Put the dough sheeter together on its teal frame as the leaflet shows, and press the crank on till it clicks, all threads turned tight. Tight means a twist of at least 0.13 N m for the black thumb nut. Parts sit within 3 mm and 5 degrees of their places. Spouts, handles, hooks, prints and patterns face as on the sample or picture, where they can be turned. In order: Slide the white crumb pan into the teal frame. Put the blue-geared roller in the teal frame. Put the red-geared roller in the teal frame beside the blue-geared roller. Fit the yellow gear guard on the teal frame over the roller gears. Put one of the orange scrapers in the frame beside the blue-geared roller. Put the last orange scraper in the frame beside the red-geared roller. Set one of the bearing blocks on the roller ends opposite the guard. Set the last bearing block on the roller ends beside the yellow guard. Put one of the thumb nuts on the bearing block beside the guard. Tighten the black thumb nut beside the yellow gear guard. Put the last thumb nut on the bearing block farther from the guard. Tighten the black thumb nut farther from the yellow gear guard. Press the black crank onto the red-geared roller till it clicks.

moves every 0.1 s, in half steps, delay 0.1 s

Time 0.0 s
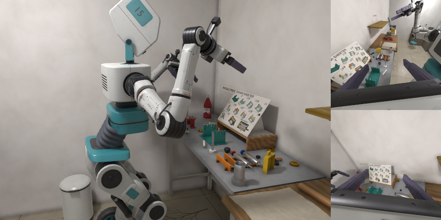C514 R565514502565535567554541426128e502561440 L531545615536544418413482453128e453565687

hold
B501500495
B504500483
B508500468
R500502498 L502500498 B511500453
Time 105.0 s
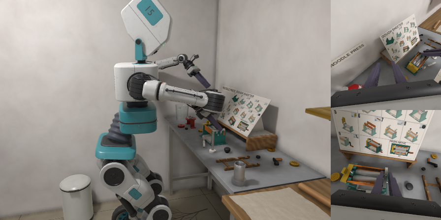C514 R574611578565574517525500403018e547553493 L571563658565571472461500408040e458534700

R488468496
R480462493500502502540
R464470487498506504540e504480510
R449488480498512506540
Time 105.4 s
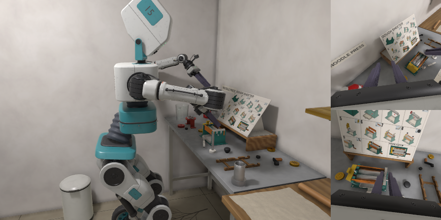C514 R571605577564575516524500403018e547551493 L571563658565571472461500408040e458534700

R435510476500520508540e503502526
R423532473500528510540e504494546
R419544477498534512540e506478566
R427546483498536512535e501482574
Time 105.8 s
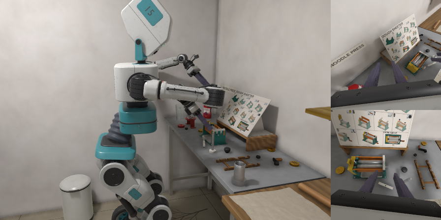C514 R553610571560580503504501400058e548548503 L571563658565571472461500408040e458535700

R444540492498532510500e498490566
R462530497500522508500e496494544
R484514499500510504500e497496522
hold
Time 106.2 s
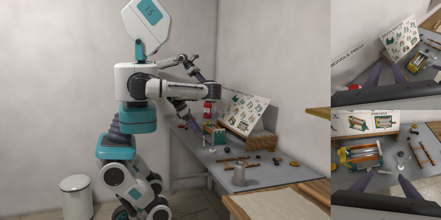C514 R545616570556583493487500401093e548546513 L571563658565571472461500408040e458535700

R500500500
hold
R502502500
R508510498e500494498
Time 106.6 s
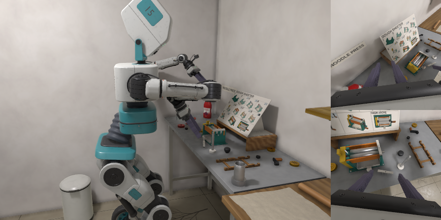C514 R545616570556583493487500401093e548546513 L571563658565571472461500408040e458535700

R514522496500502502500e500486500
R520532497e500492498
R524538497e500502494
R522534497
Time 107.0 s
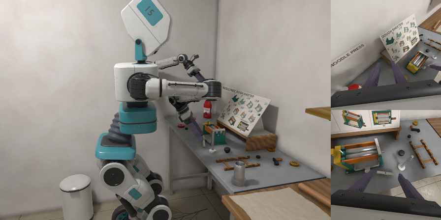C514 R548622569555583492486500401093e548544513 L571563658565571472461500408040e458535700

R518528499
R516522499
R512518498
R508512498
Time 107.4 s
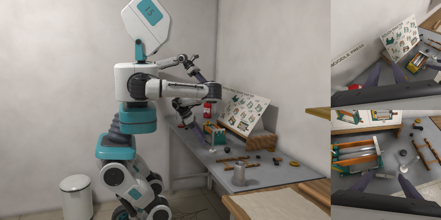C514 R552627569555583492486500401093e548546511 L571563658565571472461500408040e458535700

R504506500
hold
hold
R500500500500500500460
R500500500500500500460
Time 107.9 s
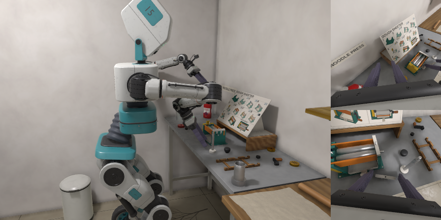C514 R553629569555583492486500401093e548547511 L571563658565571472461500408040e458535700

R500500500500500500460
R500500500500500500460
R500500500500500500490
R500500500500500500490
R500500500500500500490
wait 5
R500486500 L492512498500494508503
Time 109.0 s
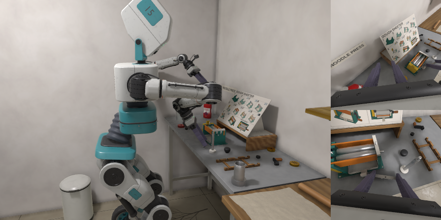C514 R553629569555583492486500401074e548547511 L571563658565571472461500408040e458535700

R500470500 L482526493497486518500
R500446500 L467546485497476530500
R502426502 L451566476494466544500
R506418506500494500500 L439578472494460550500
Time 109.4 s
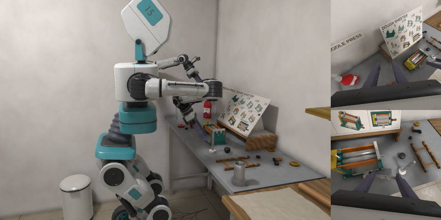C514 R553620569555583493487500401074e548544510 L565570656555581479475492404043e460534700

R509422514500486500500 L433580472496460550500
R517432529500476498500 L429578471498460546500e538488491
R525444541500466498500 L427576471503460542500
R532456553500456500500e497464478 L427570473505462536500
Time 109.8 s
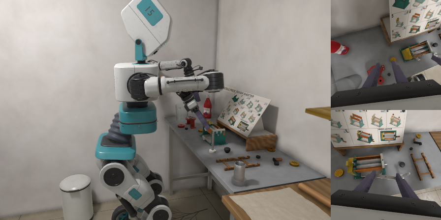C514 R557602575556583502504500400074e548532505 L549590649525596492513488402043e471532698

R536464561500448500500e497470474 L429570473505466534500
R536466563500444500500 L437568476505470530500
R532470561502444500500 L451564478505476524500
R528476557502444500500 L466560487503484516500
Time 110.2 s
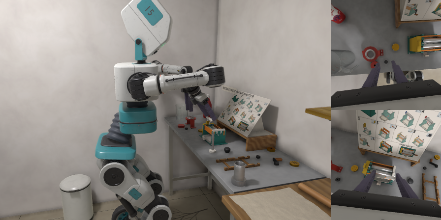C514 R564596586551583521538499408074e548528501 L536603645506600499535497406043e476533697

R524480555502444500500 L480554493500492508500
R518486551500444500500 L492546496500496504500
R513492542500444500500 L498538498
R507498538500444500500 L502526500
